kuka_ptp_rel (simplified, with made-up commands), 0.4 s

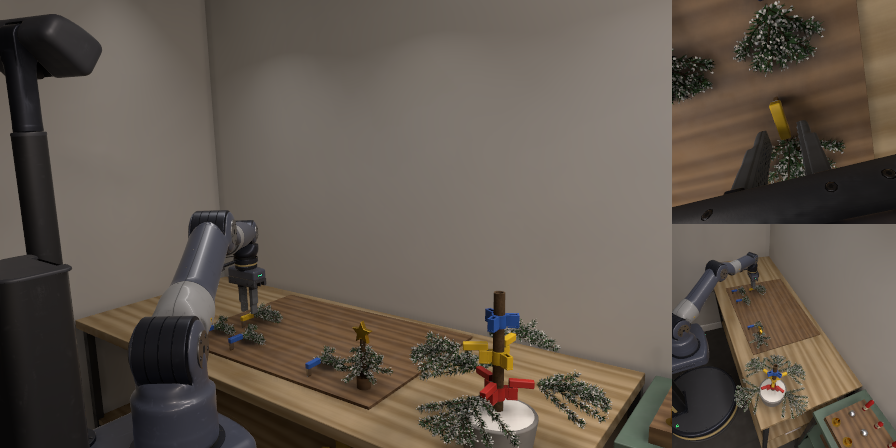R joints -37 73 24 0 84 37, 596 405 59, 0 0 -100, 0 100 0, 30. Torso joints 507. Base. Camera -466 -814 590, 76 63 -18, 63 -77 -4

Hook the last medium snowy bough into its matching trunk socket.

PTP_REL {A1 0.02, A2 0.77, A3 0.78, A4 0.00, A5 -1.55, A6 -0.01}
